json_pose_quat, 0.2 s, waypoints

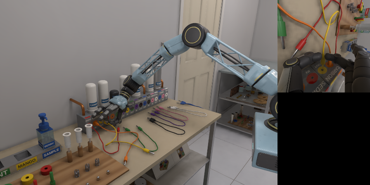R 896 106 854, 17 70 -69, 19 66 72, 6, tips 0 -17 158, 30 95 177, 0 12 160, -30 95 176. Base. Camera 244 987 1415, 43 -84 -33, -89 -46 0
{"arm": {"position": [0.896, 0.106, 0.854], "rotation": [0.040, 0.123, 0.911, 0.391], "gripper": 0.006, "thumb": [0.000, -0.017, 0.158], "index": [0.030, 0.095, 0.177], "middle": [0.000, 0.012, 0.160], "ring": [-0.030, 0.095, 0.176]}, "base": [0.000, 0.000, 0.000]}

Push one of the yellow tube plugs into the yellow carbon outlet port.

{"arm": {"position": [0.901, 0.106, 0.852], "rotation": [0.039, 0.123, 0.911, 0.391], "gripper": 0.000, "thumb": [0.000, -0.008, 0.153], "index": [0.030, 0.095, 0.176], "middle": [0.000, -0.002, 0.152]}}
